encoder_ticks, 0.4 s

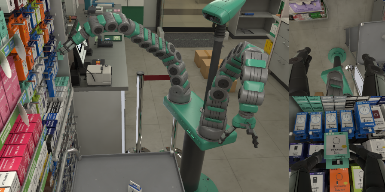R joints 48 11 -24 -1 22 26 -62, 839 -223 1344, 80 -22 -56, 27 96 0, 57, tips 0 -38 145, 12 37 147, -12 36 147. L joints 50 2 10 19 -20 33 101, 229 614 1161, 0 0 -100, 91 -41 0, 126, tips 0 75 145, 12 -74 147, -12 -74 147. Camera 974 1316 1953, -33 -79 -52, -93 37 3
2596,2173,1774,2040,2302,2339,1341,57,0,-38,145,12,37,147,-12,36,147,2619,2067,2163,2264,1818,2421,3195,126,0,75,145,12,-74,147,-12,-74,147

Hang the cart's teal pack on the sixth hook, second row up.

2462,2210,1822,2028,2152,2354,1326,42,0,-29,144,12,29,146,-12,29,146,2619,2067,2162,2264,1818,2420,3195,126,0,75,145,12,-74,147,-12,-74,147
